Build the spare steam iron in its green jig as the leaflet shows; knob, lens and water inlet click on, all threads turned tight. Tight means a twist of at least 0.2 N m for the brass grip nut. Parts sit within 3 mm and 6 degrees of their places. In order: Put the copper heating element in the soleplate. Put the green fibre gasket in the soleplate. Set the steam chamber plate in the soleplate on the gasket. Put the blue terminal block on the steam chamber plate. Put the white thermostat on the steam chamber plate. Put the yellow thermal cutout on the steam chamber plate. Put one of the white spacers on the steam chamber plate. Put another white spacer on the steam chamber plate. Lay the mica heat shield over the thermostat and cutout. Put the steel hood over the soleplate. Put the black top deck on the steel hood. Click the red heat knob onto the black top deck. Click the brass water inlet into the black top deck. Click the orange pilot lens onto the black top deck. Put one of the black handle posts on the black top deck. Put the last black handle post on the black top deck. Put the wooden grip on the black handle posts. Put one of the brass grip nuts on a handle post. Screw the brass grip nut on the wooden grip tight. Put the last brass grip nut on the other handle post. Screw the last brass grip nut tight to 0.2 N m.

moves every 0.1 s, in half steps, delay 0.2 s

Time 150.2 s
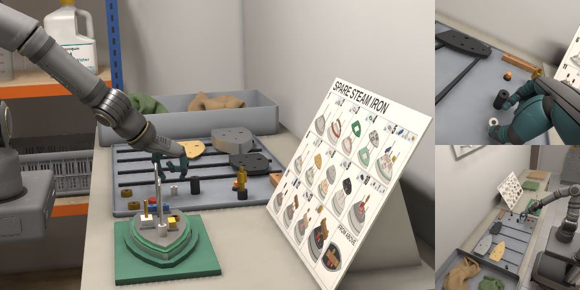C514 R473605607501593537600500498017t513518605i513560606m505537563e389513573

R501518502
hold
hold
R502502499
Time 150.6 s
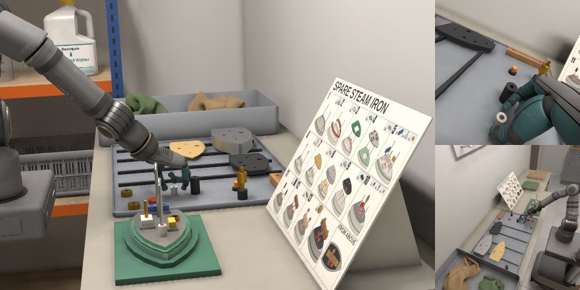C514 R473610608500593538600500498017t513518605i513560606m505537563e391515571

hold
hold
Rt500503500i500496500
Rt500506500i500494500
Ri500494500
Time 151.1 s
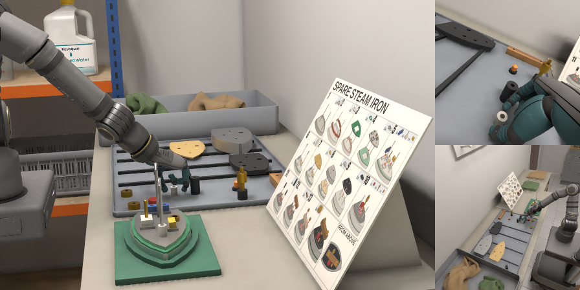C514 R473611607500593538600500498016t513519605i513559606m505537563e392515570

Rt500505500i500494500
Rt500504500i500494500
Rt500504500i501494500
Rt500505500i501493500
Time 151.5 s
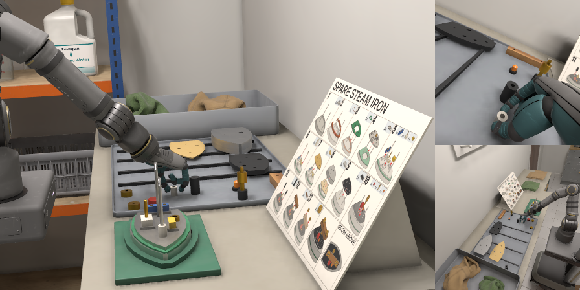C514 R473611607500593538600500498007t513525605i513552606m505537563e392515570

Rt500503499i500496498
Rt501507498i501492497m500500498
R500500500t501511496i502489495m500500497
hold
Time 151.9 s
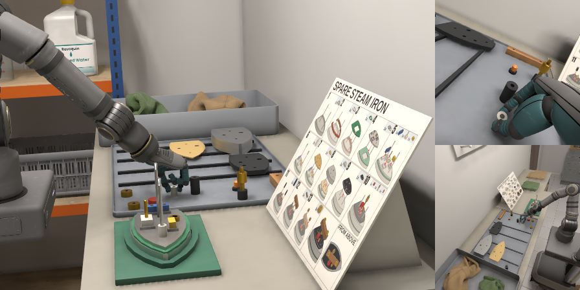C514 R473611607500593538600500498004t513526605i513549606m505537562e392515570

Rt501512496i502489496m500500497
hold
Rm500500497
hold
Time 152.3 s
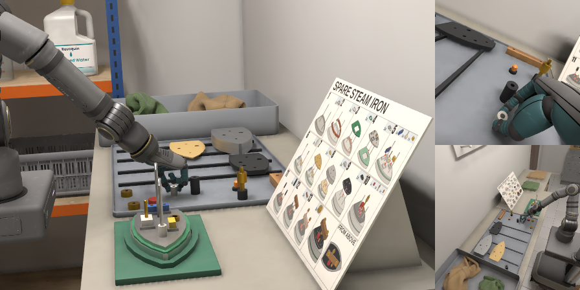C514 R473611607500593538600500498003t513527604i514548605m505537559e391515570

hold
R501488494500498500500t502511497m500500498
R500476484500496500500
R500460467
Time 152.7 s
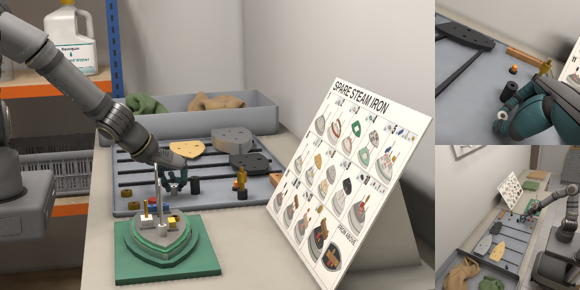C514 R473611607500593538600500498003t512527604i514549605m505537556e391515570

R498448448500494500500m500500498
R497434428
R498424413500494500500
R497416406500494500500m500501499
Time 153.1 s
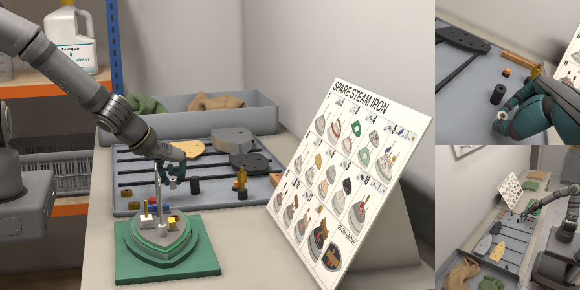C514 R473603601500593538600500501003t513527604i514549605m505537554e386512573

R496414401500492500500
R496414398500492500500
R496418394500492500500
R496422391
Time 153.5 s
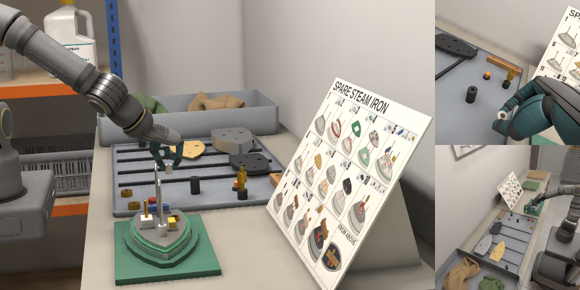C514 R472590585499593537600500504003t513527604i514549605m505538553e379510576

R496428388498494501500
R495438384498492501500
R494448383498490501500
R495462390500490500500
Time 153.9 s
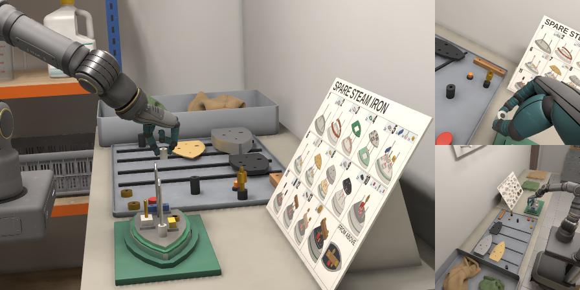C514 R472579570497593537600500507003t513527604i514549605m505538553e378511575

R497474403500492500500
R499486424499494498500
R500492444t503512497
R500498467
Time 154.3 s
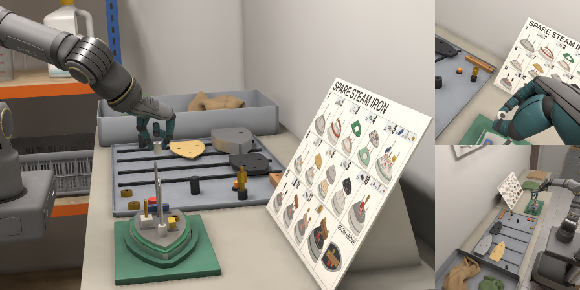C514 R471573552495593537599500513003t513527604i514549605m505538553e380516565

R500498484498498501500
R501500494
hold
R500500500500500500500
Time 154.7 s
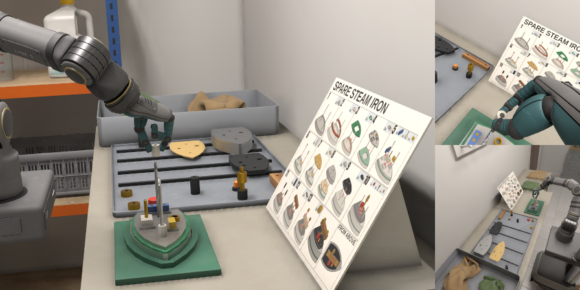C514 R470573548495593536599500514003t514527605i514549606m505538553e380518563

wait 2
R501502502
R501506502
R501512502
R500514500502500499500
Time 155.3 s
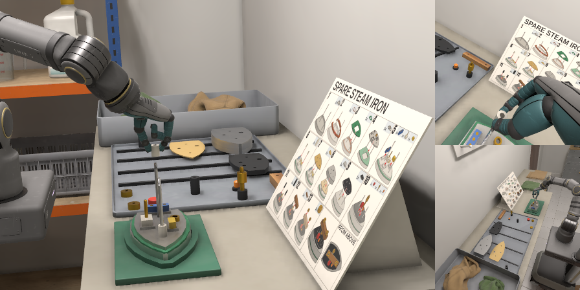C514 R470573548495593536599500514003t514527605i514549606m505538553e380518563

R500514500
R500514500
R501514502
R501514502
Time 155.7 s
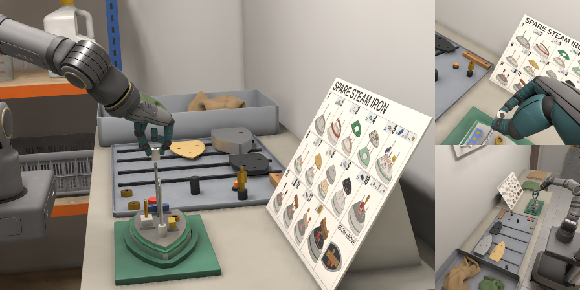C514 R470575548495593537599499514003t514527605i514549606m505538553e380518562

R503514500
R502514499
R502516499
R501516502
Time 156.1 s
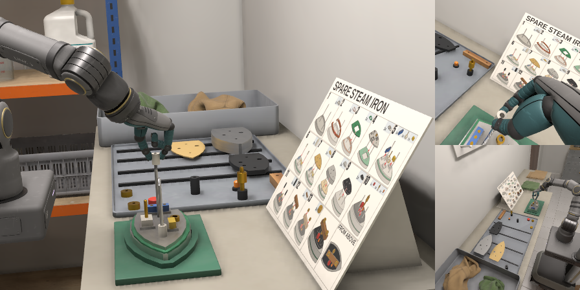C514 R470577548496593537599499514003t514527605i514549606m505538553e380519562

R501514502
hold
hold
hold
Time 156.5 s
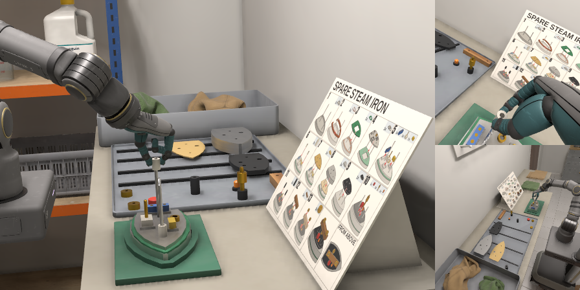C514 R470579548496593537599499514003t514527605i514549606m505538553e380520561

hold
R501506502
R501512502
R501522502
R501528502
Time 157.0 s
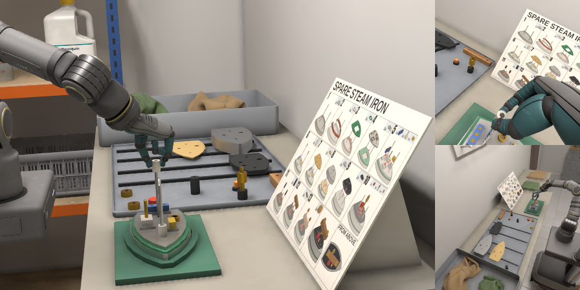C514 R470580548496593537599499514003t514527605i514549606m505538553e380520561

R503534500
R503538500
R501540502
R501542502
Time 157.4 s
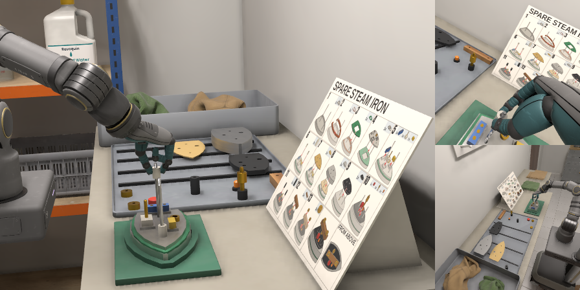C514 R470584548496593537599499514003t514527605i514549606m505538553e381521559

R501542502
R501544502
R503544500t500512496
R501544502e502520480
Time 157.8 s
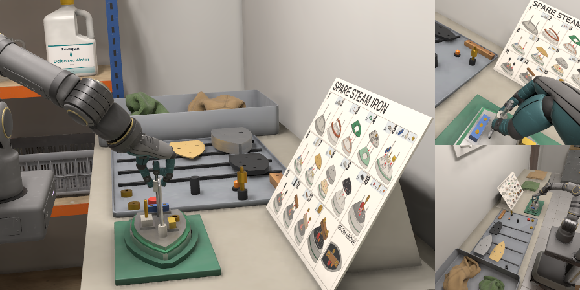C514 R470590548495593537599499514004t514527605i514549605m505538553e381523558

R501542502e502520480
R501540502e501520482
R502534499
R502524499
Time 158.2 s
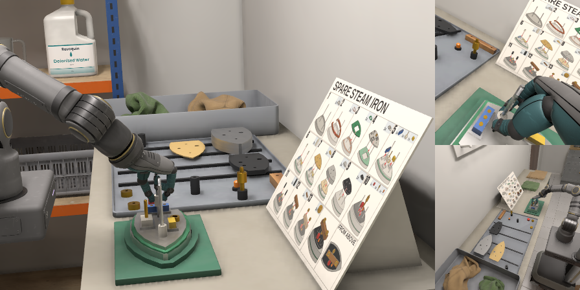C514 R470598548495593537599499514003t513527605i514548605m505538553e381526554

R502514499
hold
R501502502
hold
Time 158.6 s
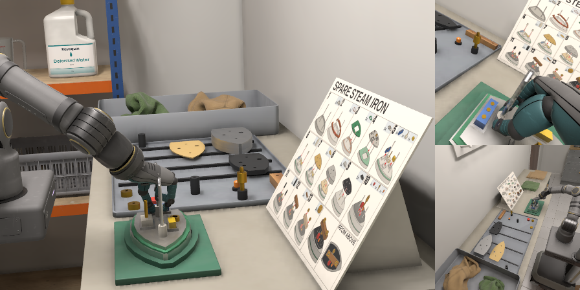C514 R470602547495593537599499514003t513527605i514548605m505538553e382528553

hold
Rt502509497i501492497
Rt500503499i500497499
Rt500499500i500501500
Rt500499500i500501500
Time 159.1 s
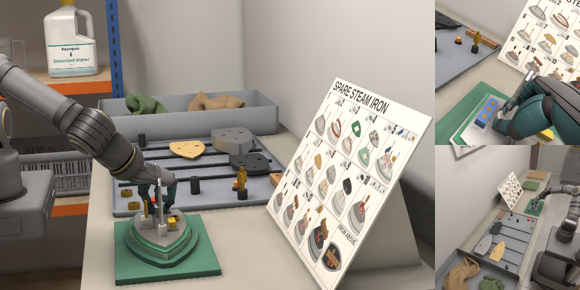C514 R470602548496593537599499514004t513527604i514549606m505538553e382528553

Rt500498500i500502500
Rt500498500i500502500
Rt500496500i500504500
Rt500498500i500504500m500500501
Rt500500499i499503500m500501503
Rt500501500m500498506
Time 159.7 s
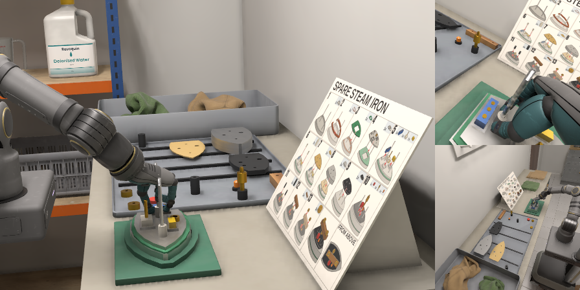C514 R470602548496593537599499514009t513523605i514552606m505538553e382528553

Rm500499506
hold
Rm500500502
Rm500500502
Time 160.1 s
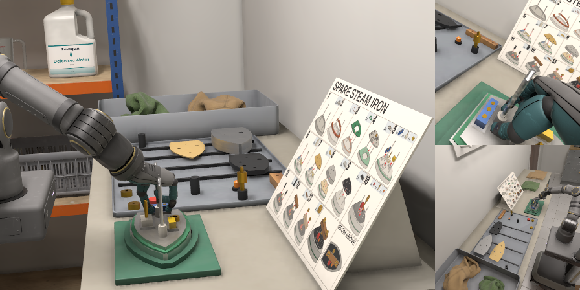C514 R470602548496593537599499514010t513523604i513555606m505537559e382528553

hold
Rm500500502
hold
R501492502t500495500i500505500
R501476502t500490500i500511500
R500452500t500485500i500515500
R502428499t500483500i500517500
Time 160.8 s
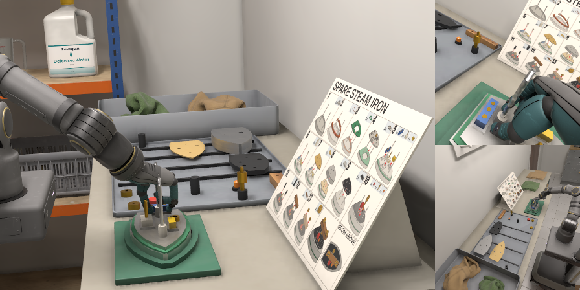C514 R470602548495593537599499514014t513521605i513558606m506537562e382528553

R501404502t500482500i500518500
R502382503t500485499i500514499
R501376524500498500500
R501384553497496500500t500495500
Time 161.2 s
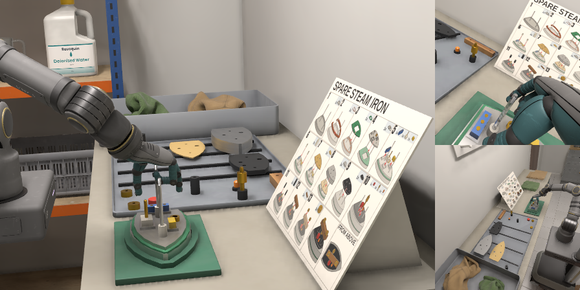C514 R470590548496593536599499514046t513500605i513581606m506537562e381524556

R502414590494494499500
R504454619493490498500
R505490636493490498500
R503514643492490496500i500504499e490462574
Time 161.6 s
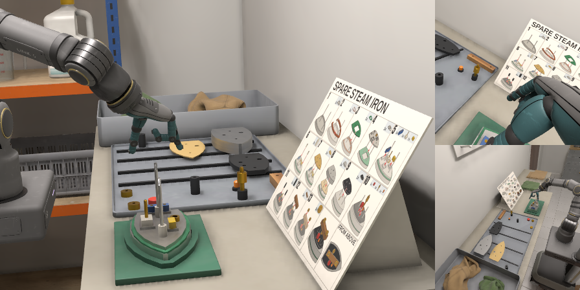C514 R471572559495594534599499517053t513493604i513581606m506537562e379514569

R503526646490490497500
R501530644490490497500
R501532644490488497500
R501532644492488499500
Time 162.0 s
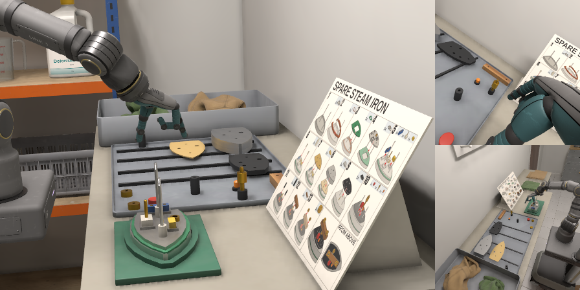C514 R471574578496595530598498522054t513493604i513584605m506537562e377509578

R501532644492490499500
R501532644490490497500
R501530644492490496500
R503528643492488496500
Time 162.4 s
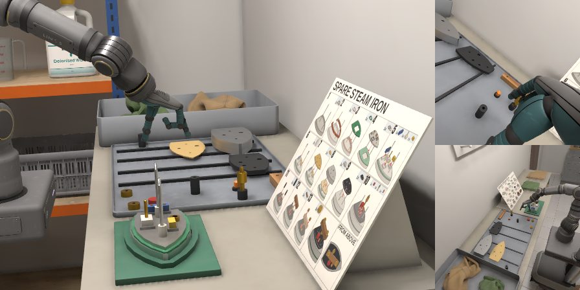C514 R471579601495597524596498527055t513493604i513585605m506537562e377506588

R503528646492488496500
R503528646492490496500
R503530646492490496500
R501528644492490496500e524506598
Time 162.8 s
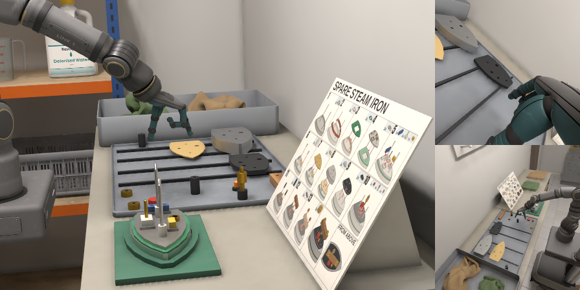C514 R472585627495598518594498534055t513493604i513585605m506537562e381505597

R501528644492490496500e520512604
R501528644492490496500e518518603
R503530643492490496500e514526606
R501530644492488496500e513532607
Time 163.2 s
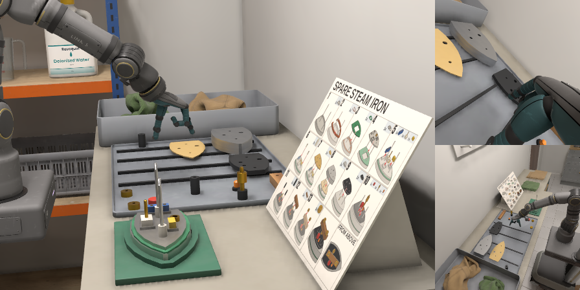C514 R472589649496599513592498539055t513493604i513585605m506537562e384506613

R501530644492488496500e510540607
R501530644492488496500e506548605
R501530644492490496500e503556604
R501530644492490496500e502566600
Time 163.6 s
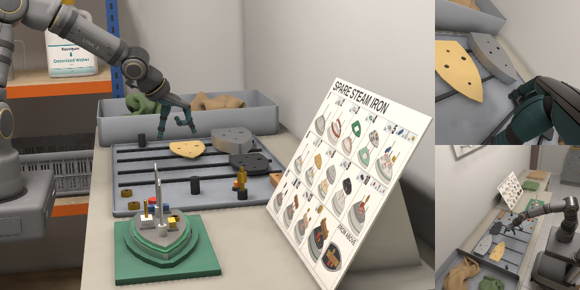C514 R472593669497600508590499544055t513493604i513585605m506537562e386510626

R501528637492490496500e503568592
R501524621492490496500
R500520597
R500514571496494498500
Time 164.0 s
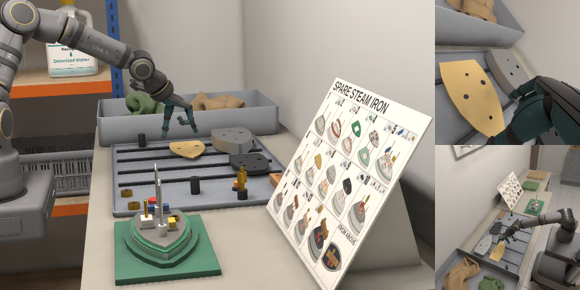C514 R473598694499600502587500550055t513493604i513585605m506537562e386522646

R501510547
hold
hold
hold
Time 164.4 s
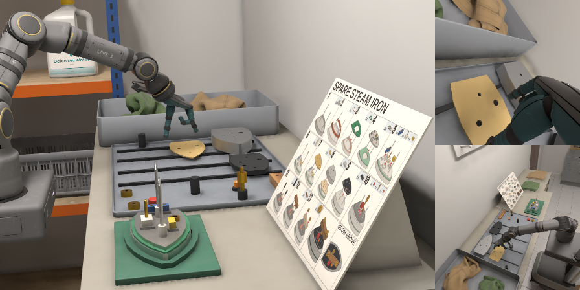C514 R473601704500600500586500552055t513493604i513585605m506537562e387528652

hold
hold
hold
R500498497
R502498496
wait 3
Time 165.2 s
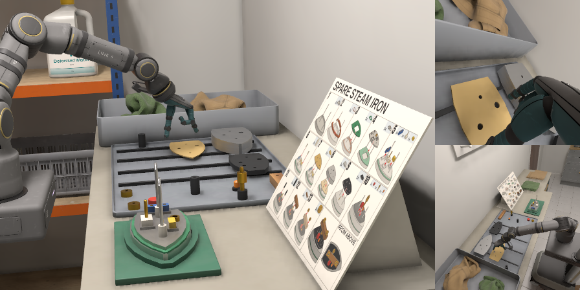C514 R473601704500600500586500552055t513493604i513585605m506537562e387528652

R500508497
R500518497
R499534498
R500544497
R500548497
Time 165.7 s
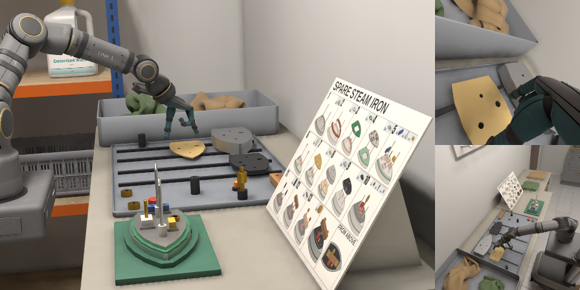C514 R473603704500600500586500552055t513493604i513585605m506537562e387529652

R502544499e502522516
R502534499e501520514
R503524500e499516511
Re502508506
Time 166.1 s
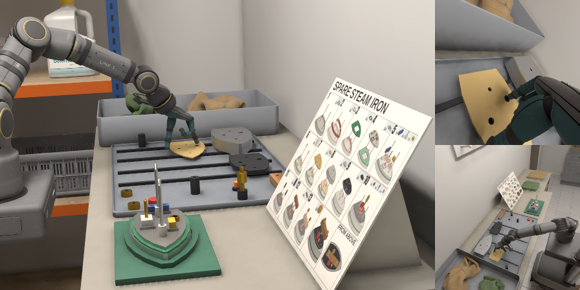C514 R473609703500600500586500552055t513493604i513585605m506537562e388531653

hold
hold
hold
R500500497
R500496497
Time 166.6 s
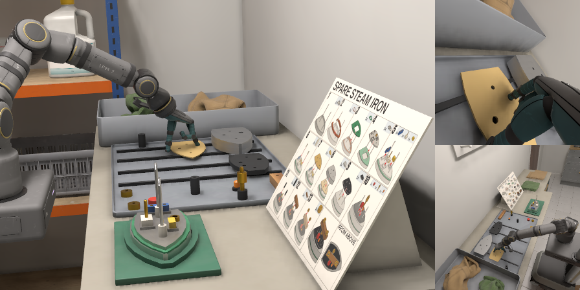C514 R473611704501600501586499552055t513493604i512585605m506537562e388532655

Ri501499500
R498496497
R498500497
R499502498
R500506497i500501500
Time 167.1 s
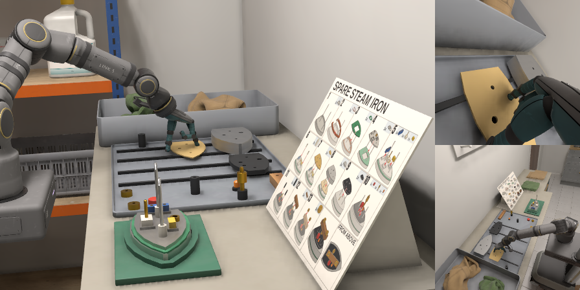C514 R473611704500600500586500552054t513493604i513584605m506537562e388532654

R502506499
R500506497
hold
hold
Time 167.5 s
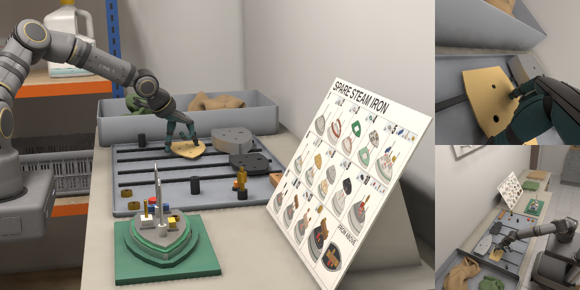C514 R473611704500600500586500552055t513493604i513586605m506537562e388532655

hold
hold
Rt500505500i500494500
hold
Rt500505500i500498500
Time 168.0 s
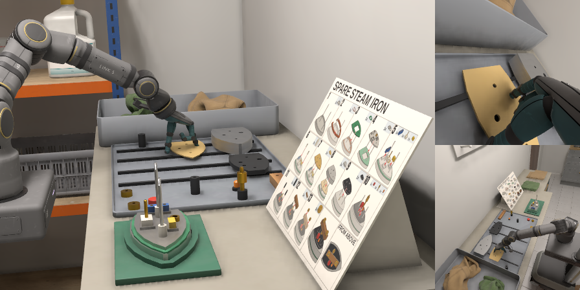C514 R473612703500600500586500552055t513494604i513585605m506537562e388532655

Rt500504500i500502500
Rt500507501i500491501m500500499
Rt500514501i500481501m500500497
Rt501521501i501475500
